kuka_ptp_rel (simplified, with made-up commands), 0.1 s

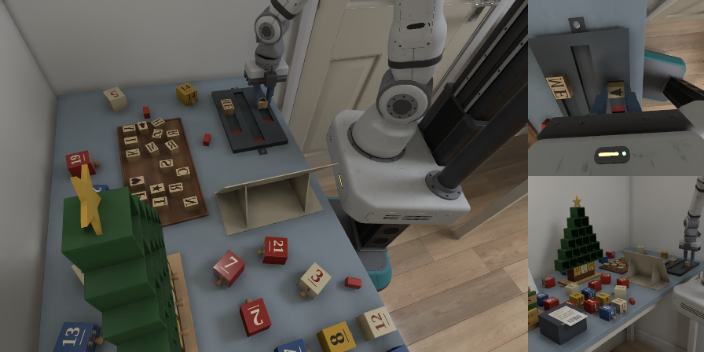R joints 25 16 137 -1 27 -131, 377 -146 40, 0 0 -100, -96 -29 0, 29. Torso joints 434. Base. Camera 463 564 601, -11 -60 -79, -99 4 11

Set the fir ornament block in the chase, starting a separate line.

PTP_REL {A1 0.08, A2 0.51, A3 -0.07, A4 -0.01, A5 -0.42, A6 -0.07}
GRIP(0.0)
